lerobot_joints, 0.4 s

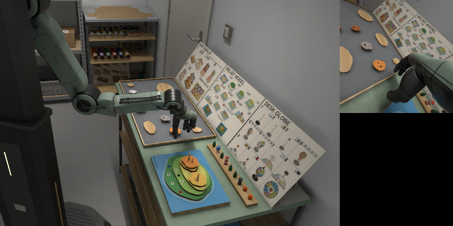R joints 80 20 83 29 -80 -52, 284 -544 92, -1 0 -100, 89 -46 -1, 64, tips 19 14 149, 31 97 150, 8 98 150, -13 48 79. Torso joints 740. Base. Camera -837 -657 904, 83 13 -54, 21 -97 8
{"j1.pos": 80.1, "j2.pos": 19.6, "j3.pos": 83.1, "j4.pos": 28.7, "j5.pos": -80.0, "j6.pos": -52.0, "grip.pos": 56, "thumb_x.pos": 19.4, "thumb_y.pos": 14.3, "thumb_z.pos": 148.7, "index_x.pos": 31.0, "index_y.pos": 97.3, "index_z.pos": 150.2, "middle_x.pos": 8.0, "middle_y.pos": 97.6, "middle_z.pos": 150.2, "ring_x.pos": -13.4, "ring_y.pos": 48.5, "ring_z.pos": 79.4, "t1.pos": 740.1, "forward.pos": 0.0, "left.pos": 0.0, "turn_left.pos": 0.0}

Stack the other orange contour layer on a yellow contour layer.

{"j1.pos": 73.4, "j2.pos": 20.6, "j3.pos": 81.2, "j4.pos": 30.7, "j5.pos": -80.9, "j6.pos": -55.7, "grip.pos": 56, "thumb_x.pos": 19.1, "thumb_y.pos": 14.1, "thumb_z.pos": 148.7, "index_x.pos": 30.9, "index_y.pos": 97.2, "index_z.pos": 150.2, "middle_x.pos": 7.9, "middle_y.pos": 97.7, "middle_z.pos": 150.2, "ring_x.pos": -13.4, "ring_y.pos": 48.5, "ring_z.pos": 79.0, "t1.pos": 740.1, "forward.pos": 0.0, "left.pos": 0.0, "turn_left.pos": 0.0}
